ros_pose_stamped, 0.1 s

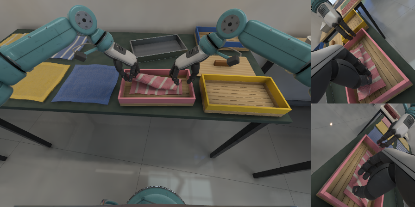R 545 -106 105, 0 -4 -100, 3 100 -4, 27, tips 14 26 124, 22 68 126, 4 68 126. L 562 107 105, 0 5 -100, -3 100 5, 0, tips 15 -39 125, 22 -52 126, 4 -54 124. Base. Head 0 55. Camera 184 0 469, 57 0 -82, 0 -100 0
right_pose: {position: {x: 0.5448, y: -0.1060, z: 0.1049}, orientation: {x: 0.017, y: 1.000, z: -0.022, w: 0.003}}
right_gripper: {position: 0.0273}
right_thumb: {thumb_x: 0.0139, thumb_y: 0.0257, thumb_z: 0.1241}
right_index: {index_x: 0.0217, index_y: 0.0680, index_z: 0.1257}
right_middle: {middle_x: 0.0038, middle_y: 0.0680, middle_z: 0.1259}
left_pose: {position: {x: 0.5619, y: 0.1067, z: 0.1052}, orientation: {x: -0.017, y: 1.000, z: 0.023, w: 0.000}}
left_gripper: {position: 0.0000}
left_thumb: {thumb_x: 0.0155, thumb_y: -0.0387, thumb_z: 0.1251}
left_index: {index_x: 0.0216, index_y: -0.0523, index_z: 0.1262}
left_middle: {middle_x: 0.0039, middle_y: -0.0538, middle_z: 0.1239}
base: {forward: 0.0000, left: 0.0000, turn_left: 0.000}
head: {pan: 0.001, tilt: 0.958}

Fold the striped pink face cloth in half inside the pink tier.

right_pose: {position: {x: 0.5448, y: -0.1055, z: 0.1119}, orientation: {x: 0.017, y: 1.000, z: -0.004, w: 0.002}}
right_gripper: {position: 0.0260}
right_thumb: {thumb_x: 0.0149, thumb_y: 0.0267, thumb_z: 0.1241}
right_index: {index_x: 0.0207, index_y: 0.0670, index_z: 0.1247}
right_middle: {middle_x: 0.0038, middle_y: 0.0670, middle_z: 0.1249}
left_pose: {position: {x: 0.5629, y: 0.1090, z: 0.1121}, orientation: {x: -0.017, y: 1.000, z: 0.001, w: 0.000}}
left_gripper: {position: 0.0002}
left_thumb: {thumb_x: 0.0193, thumb_y: -0.0716, thumb_z: 0.1092}
left_index: {index_x: 0.0188, index_y: -0.0298, index_z: 0.1151}
left_middle: {middle_x: 0.0041, middle_y: -0.0469, middle_z: 0.1204}
